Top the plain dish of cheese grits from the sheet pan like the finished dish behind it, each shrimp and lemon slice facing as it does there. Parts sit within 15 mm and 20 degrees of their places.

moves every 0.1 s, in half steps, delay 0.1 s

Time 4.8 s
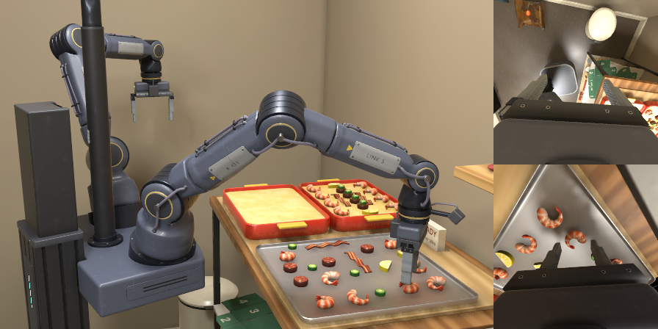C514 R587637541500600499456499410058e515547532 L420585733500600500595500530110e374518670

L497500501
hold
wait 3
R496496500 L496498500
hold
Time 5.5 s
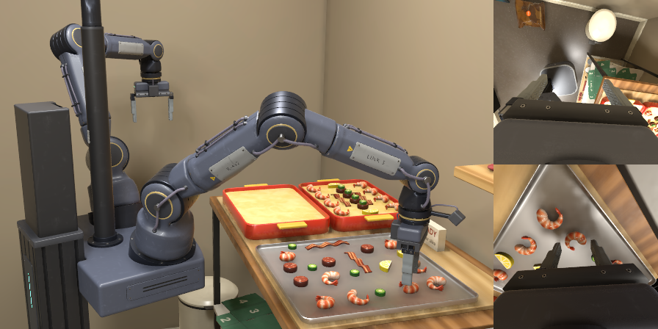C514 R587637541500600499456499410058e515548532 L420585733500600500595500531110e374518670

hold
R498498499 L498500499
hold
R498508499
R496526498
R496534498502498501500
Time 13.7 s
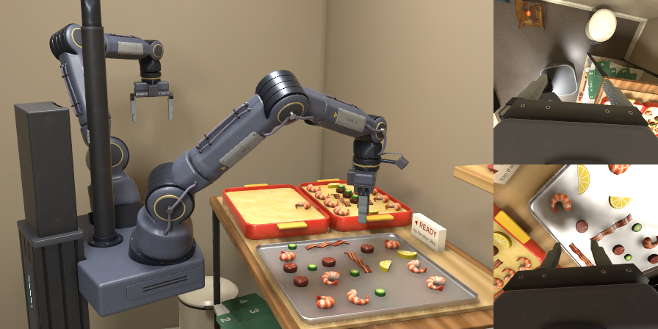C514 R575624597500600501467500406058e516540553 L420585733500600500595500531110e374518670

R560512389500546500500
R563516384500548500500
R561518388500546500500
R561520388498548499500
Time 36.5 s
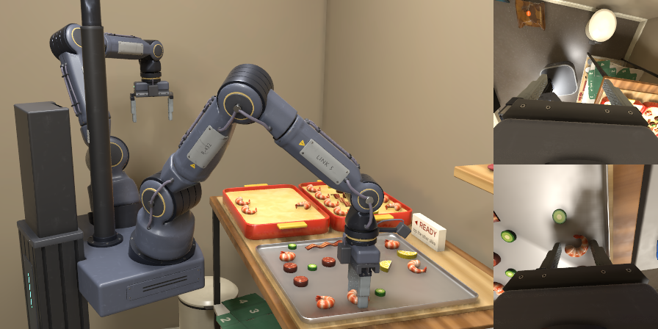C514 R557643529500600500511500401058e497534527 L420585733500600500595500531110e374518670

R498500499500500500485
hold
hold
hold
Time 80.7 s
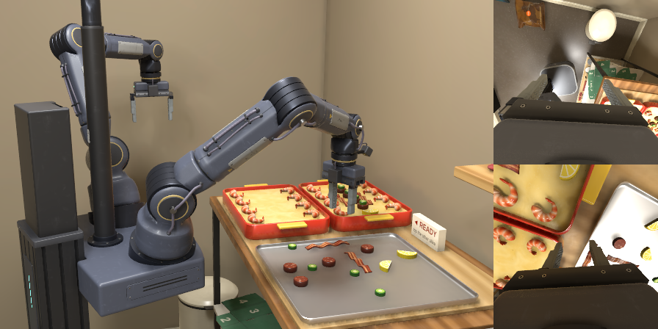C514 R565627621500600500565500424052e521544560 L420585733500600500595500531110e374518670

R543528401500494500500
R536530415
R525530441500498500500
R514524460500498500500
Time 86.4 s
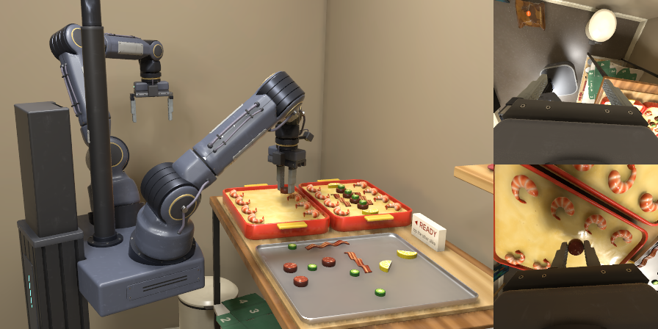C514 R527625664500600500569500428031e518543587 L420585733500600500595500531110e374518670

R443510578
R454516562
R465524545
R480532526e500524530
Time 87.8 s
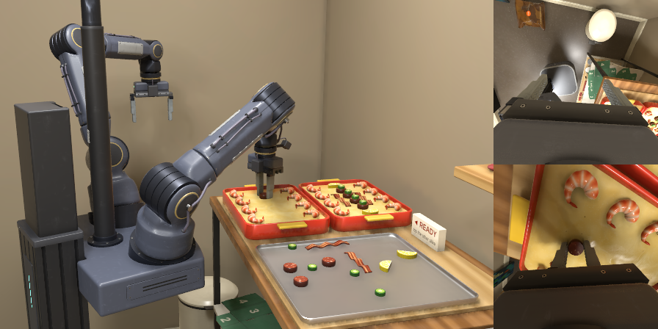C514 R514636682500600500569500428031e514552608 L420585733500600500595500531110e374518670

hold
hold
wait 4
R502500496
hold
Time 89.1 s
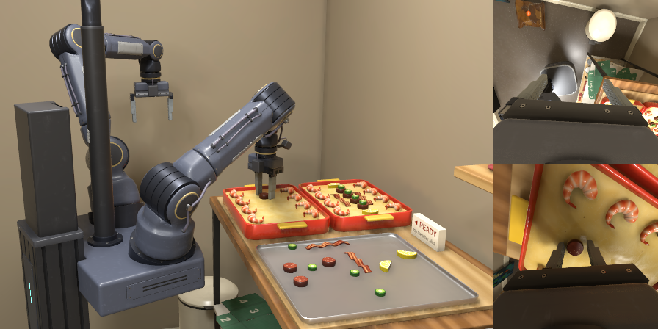C514 R514636682500600500569500428044e514552608 L420585733500600500595500531110e374518670

R502452462
R506462433
R509474401
R512478379e507454393
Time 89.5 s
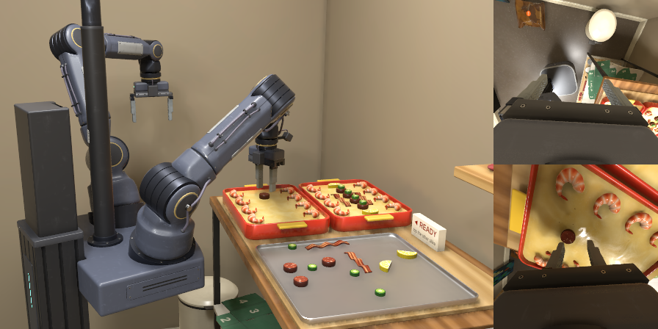C514 R514627675500600500569500428044e514545600 L420585734500600500595500531110e374518670

R511486368e500456385
R511492368e489458388
R511496368e476460390
R511498372e466464396
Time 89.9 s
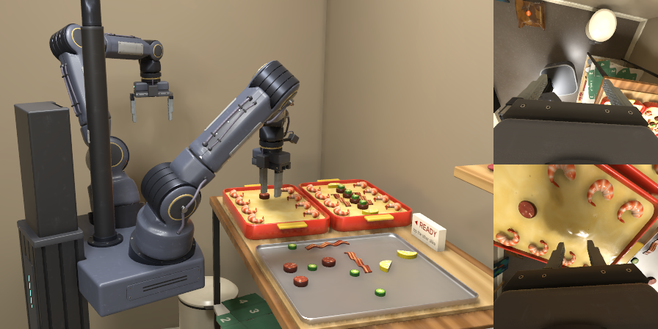C514 R517624649500600500569500428044e513535577 L420585733500600500595500531110e374518670

R510502370e456466400
R511504368e446466406
R512508371
R512510371
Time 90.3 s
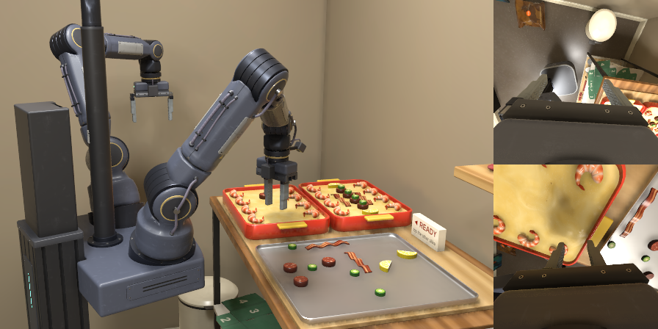C514 R519625623500600501569500428044e504528556 L420585733500600500595500531110e374518670

R511512368
R511514372
R511518368
R510522374
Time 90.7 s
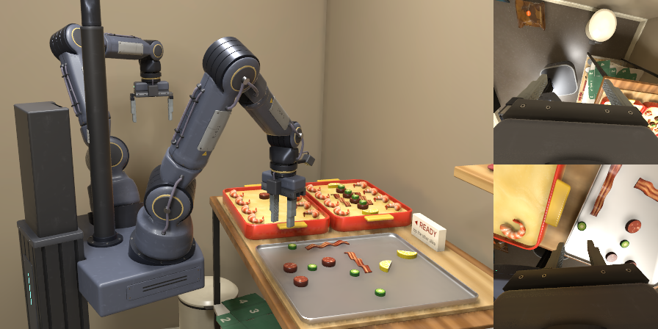C514 R522628596500600500569500428044e488522543 L420585733500600500595500531110e374518670

R510526383
R507530400
R505530426
R503524456
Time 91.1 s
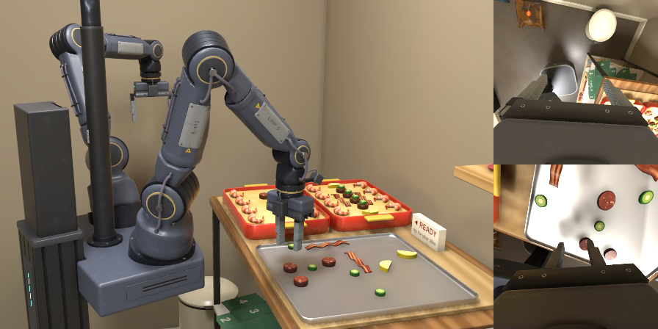C514 R524633572500600500569501427044e478519541 L420585733500600500595500531110e374518670

R502514479
hold
hold
hold
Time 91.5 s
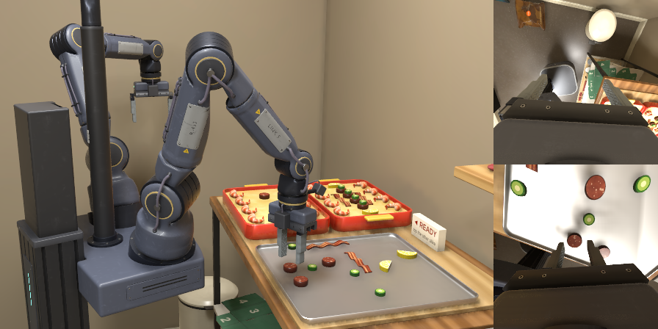C514 R524637566500600500569500428044e479520540 L420585733500600500595500531110e374518670

hold
hold
R499500502
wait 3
R497518501
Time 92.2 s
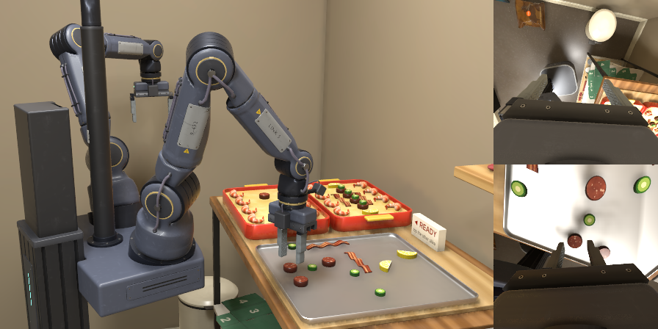C514 R524637566500600500569500428044e480520540 L420585733500600500595500531110e374518670

R496534503
R497534501
R500520500
R498510499
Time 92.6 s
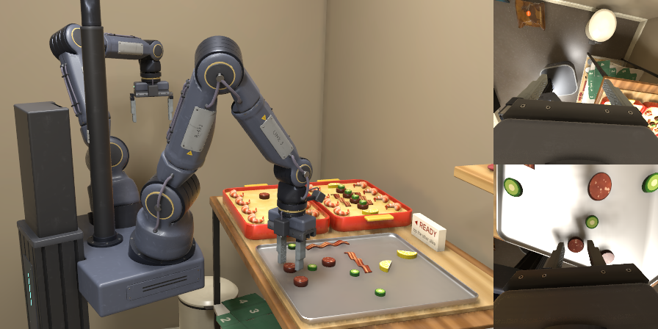C514 R524642567500600500569500428044e485522539 L420585733500600500595500531110e374518670

hold
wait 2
R500498500500500500485
hold
hold
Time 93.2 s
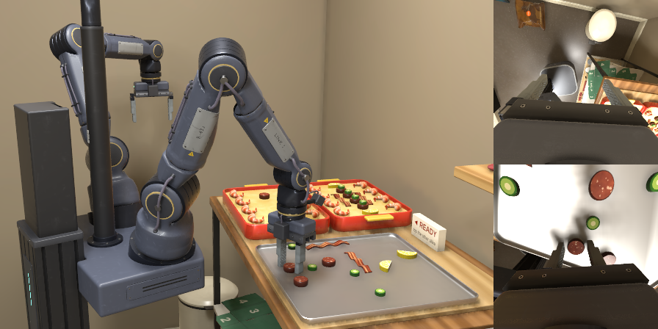C514 R524643567500600500569500428044e486522539 L420585733500600500595500531110e374518670

hold
hold
hold
hold
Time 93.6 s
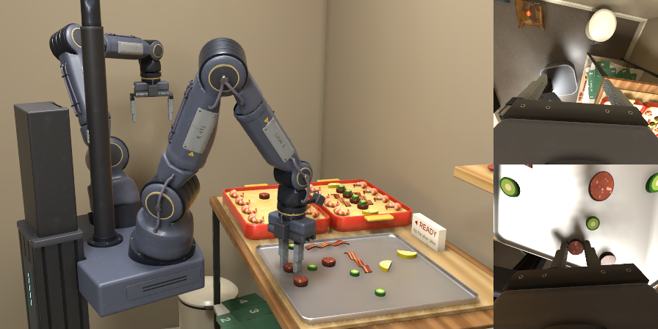C514 R524643567500600500569500428031e486522539 L420585733500600500595500531110e374518670

hold
R498476499
R499452506
R496444529501498498500
R493454555501494498500
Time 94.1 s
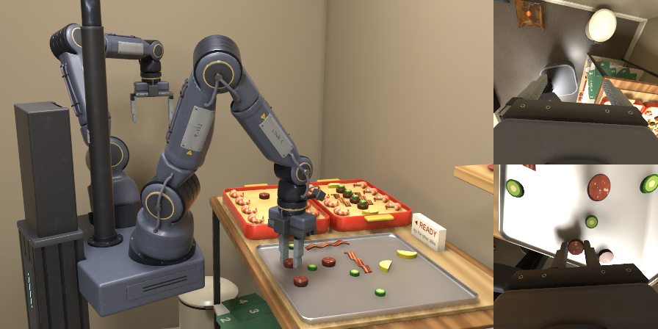C514 R524639567500600500569500427030e482520540 L420585733500600500595500531110e374518670

R494464580500492500500
R493470598500492500500
R491474606500492500500
R491478608500492500500e560520511
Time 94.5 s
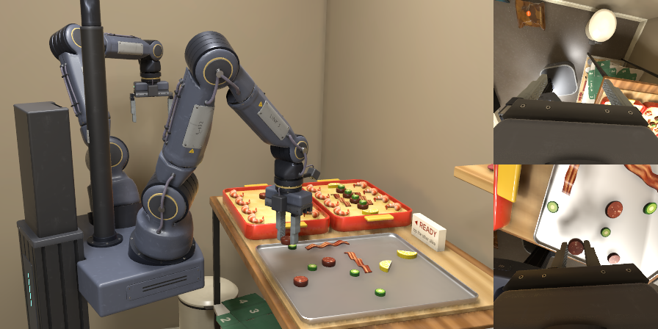C514 R523630583500600500572500431030e482520542 L420585733500600500595500531110e374518670

R491482608502492501500
R491486606502494501500
R491488608500492500500
R491490608500492500500
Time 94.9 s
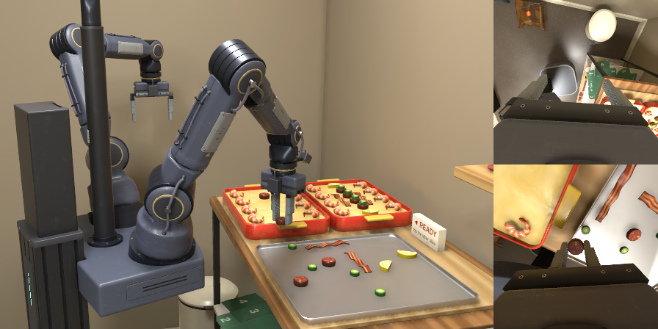C514 R521627605500600500576500435030e495524546 L420585733500600500595500531110e374518670

R491490608502492501500
R491492606503492499500
R491496604501492498500
R490498605500492500500
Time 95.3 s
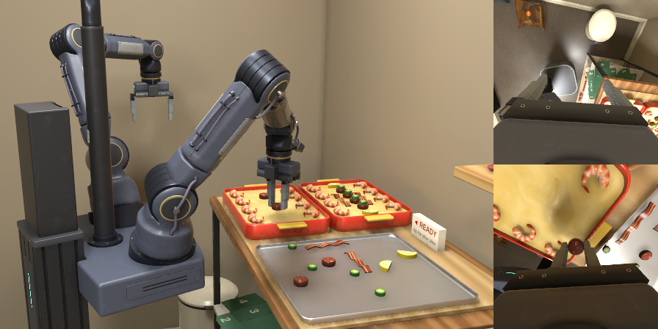C514 R520625628500600500580500439030e507530560 L420585733500600500595500531110e374518670

R491500606500492500500e538540586
R492502605502492501500
R492508602503492499500
R491512595503492499500
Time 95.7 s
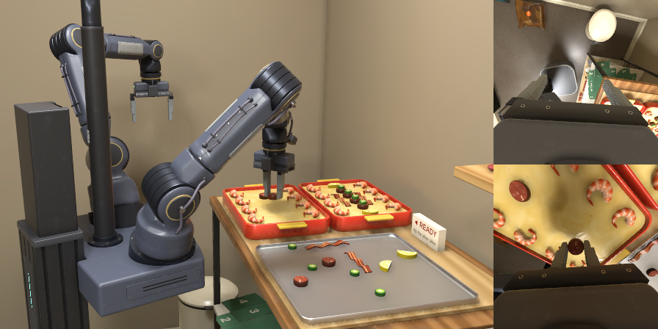C514 R518625650500600499583500444030e515538578 L420585733500600500595500531110e374518670

R492516575501494498500
R495522556
R498532530500498500500
R499536511
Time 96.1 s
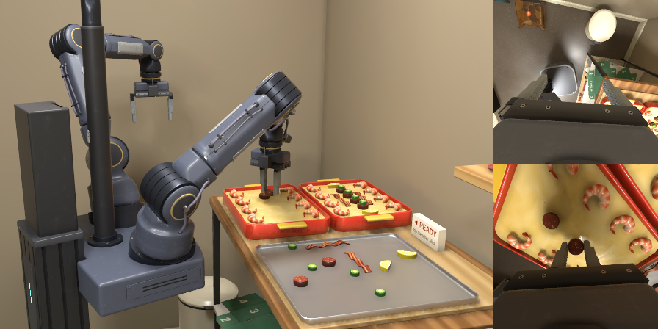C514 R517629667500600500585500448030e516545593 L420585733500600500595500531110e374518670

R499530502
R498520499503500499500
R499510497
hold
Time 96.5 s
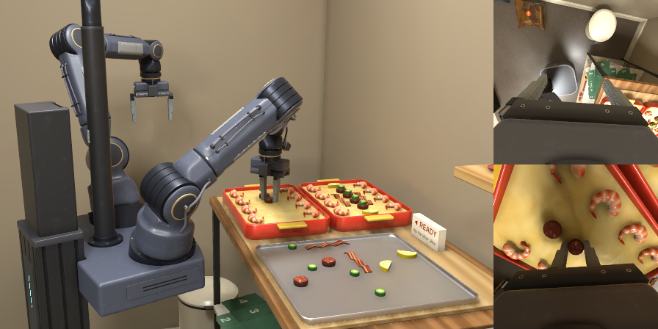C514 R517635669500600500585500448030e517548596 L420585733500600500595500531110e374518670

hold
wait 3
R500498496
hold
hold
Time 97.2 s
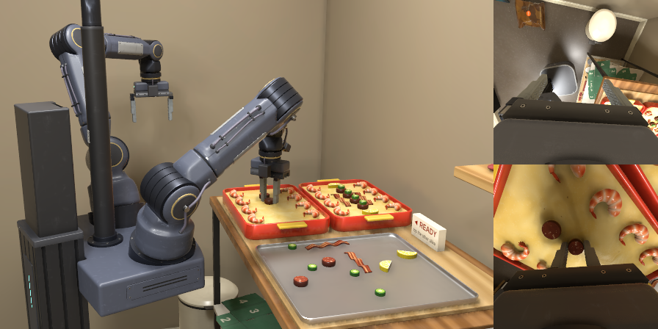C514 R517636669500600500585500448030e517548596 L420585733500600500595500531110e374518670

hold
R499498497500500500513
hold
hold
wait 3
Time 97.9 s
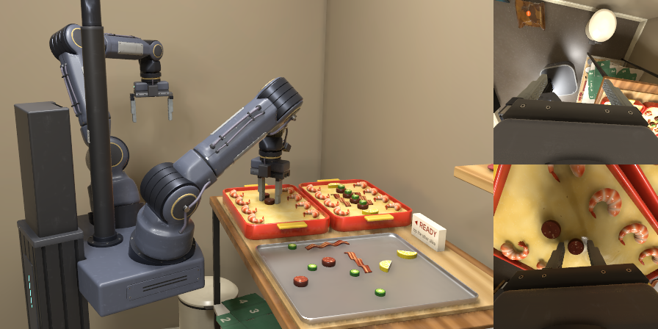C514 R517635669500600500585500448043e518548596 L420585733500600500595500531110e374518670

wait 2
R500478496
R499456488e499486481
R503450465
R506462437
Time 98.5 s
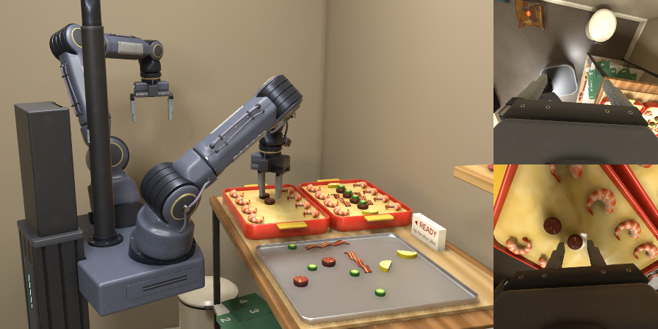C514 R517630667500600500585500448043e517546594 L420585733500600500595500531110e374518670

R509472410
R511478388
R512486375
R512490375
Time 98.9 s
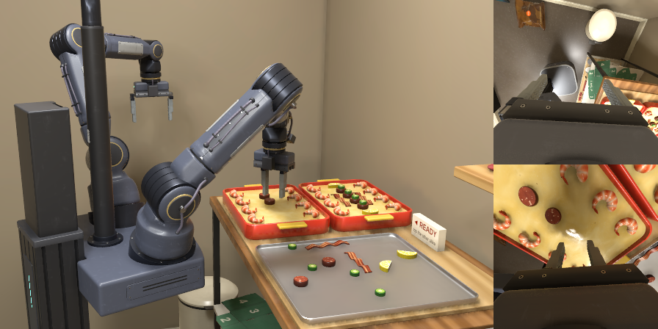C514 R519625648500600500585500448043e515538578 L420585733500600500595500531110e374518670

R509494380e464470402
R512496379
R512500379
R512502378
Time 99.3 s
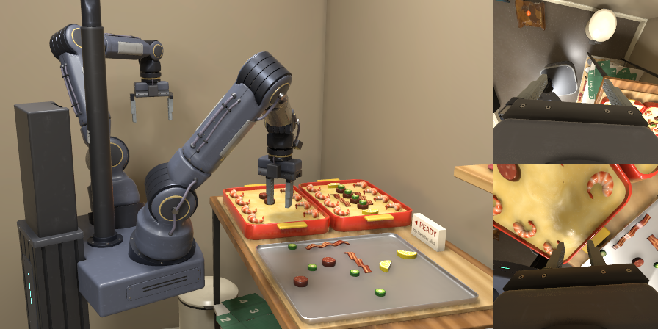C514 R522624623500600501585500448043e507530557 L420585733500600500595500531110e374518670

R511504377
R511506381
R511508381
R510510379
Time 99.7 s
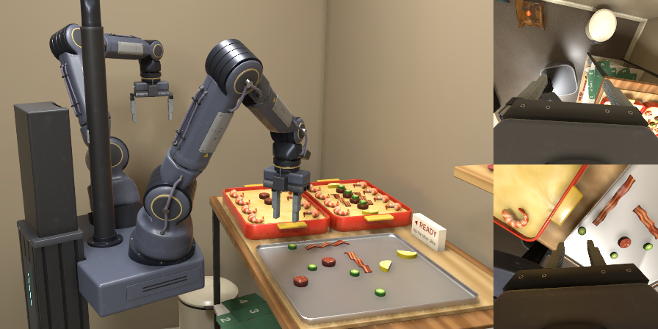C514 R524625598500600501585500448043e491523543 L420585733500600500595500531110e374518670

R510512379
R511516381
R511518381
R511520384
